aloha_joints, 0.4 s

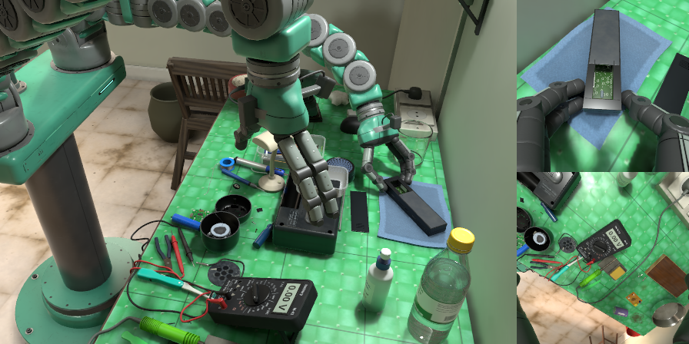R joints 27 21 -4 0 4 38 28, 745 -478 275, 7 -2 -100, 68 -73 6, 126, tips 0 -97 131, 12 95 133, -12 96 133. L joints -9 30 -1 2 40 18 29, 949 -123 26, 41 -60 -68, -83 -56 0, 39, tips 0 28 145, 12 -28 147, -12 -28 147. Camera 811 -951 657, -15 78 -61, 98 19 0
[-0.158, 0.515, -0.017, 0.037, 0.699, 0.311, 0.513, 0.31, 0.000, 0.028, 0.145, 0.012, -0.028, 0.147, -0.012, -0.028, 0.147, 0.472, 0.361, -0.062, -0.004, 0.070, 0.666, 0.485, 1.00, 0.000, -0.097, 0.131, 0.012, 0.095, 0.133, -0.012, 0.096, 0.133]

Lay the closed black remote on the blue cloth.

[-0.158, 0.515, -0.017, 0.037, 0.699, 0.311, 0.512, 0.41, 0.000, 0.034, 0.146, 0.012, -0.034, 0.147, -0.012, -0.035, 0.147, 0.472, 0.361, -0.062, -0.004, 0.069, 0.667, 0.485, 1.00, 0.000, -0.096, 0.131, 0.012, 0.095, 0.133, -0.012, 0.095, 0.133]
